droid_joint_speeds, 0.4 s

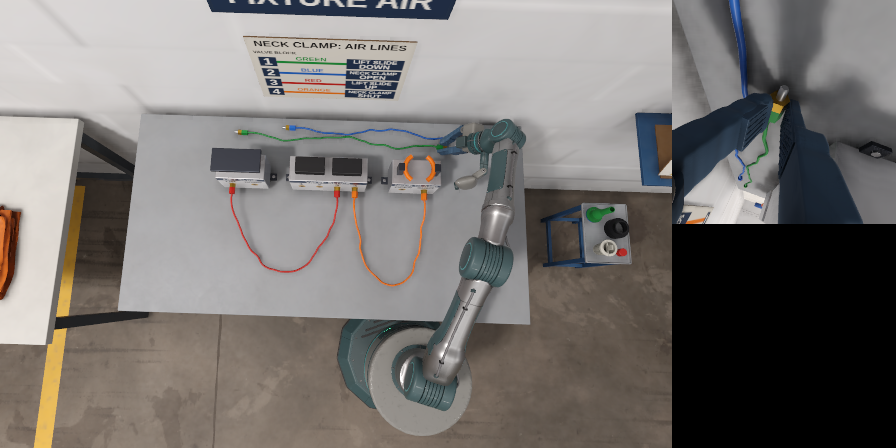R joints 36 52 54 32 76 -114, 687 -325 19, 31 41 -86, -91 39 -14, 13. Torso joints 17. Base. Camera 365 172 1310, 16 -6 -99, -33 -94 0

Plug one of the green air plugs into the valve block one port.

[0.02, 0.00, -0.04, -0.01, 0.04, 0.00, 1.00, 0.000, 0.000, 0.000, 0.000]
